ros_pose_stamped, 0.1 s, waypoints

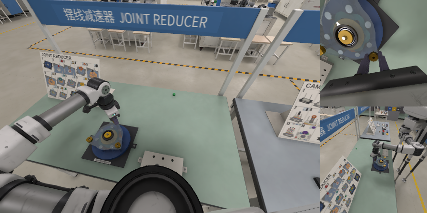R 648 168 885, 0 0 -100, 86 50 0, 25. Base. Head -9 49. Camera 247 -12 1415, 65 -10 -75, -15 -99 0
pose: {position: {x: 0.6483, y: 0.1675, z: 0.8851}, orientation: {x: 0.498, y: 0.867, z: 0.001, w: 0.001}}
gripper: {position: 0.0246}
base: {forward: 0.0000, left: 0.0000, turn_left: 0.000}
head: {pan: -0.149, tilt: 0.849}

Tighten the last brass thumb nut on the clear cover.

pose: {position: {x: 0.6481, y: 0.1690, z: 0.8852}, orientation: {x: 0.695, y: 0.719, z: 0.000, w: 0.001}}
gripper: {position: 0.0000}
base: {forward: 0.0000, left: 0.0005, turn_left: 0.000}
head: {pan: -0.161, tilt: 0.851}
